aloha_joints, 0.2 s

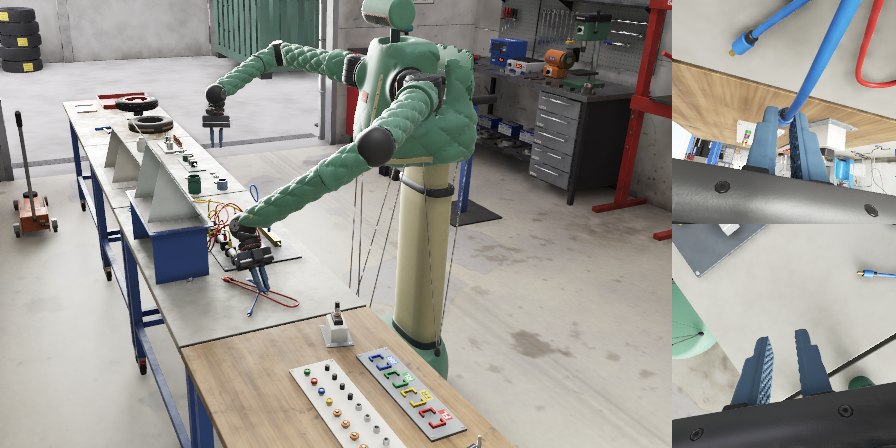R joints 98 77 -111 118 95 -61 -32, 656 -412 1096, 12 31 -94, 93 -36 0, 21. L joints 85 46 -121 87 60 -90 -33, 788 506 900, -6 70 -72, -100 -9 -1, 12. Torso joints 848. Base. Camera 1396 2229 1866, -41 -83 -38, -90 43 2
[1.485, 0.805, -2.121, 1.517, 1.039, -1.574, -0.572, 0.11, 1.712, 1.349, -1.930, 2.051, 1.666, -1.062, -0.556, 0.19, 0.848, 0.000, 0.000, 0.000]

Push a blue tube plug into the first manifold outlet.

[1.546, 0.883, -2.057, 1.626, 1.120, -1.584, -0.596, 0.00, 1.713, 1.348, -1.929, 2.050, 1.667, -1.064, -0.556, 0.19, 0.846, 0.000, 0.000, 0.000]
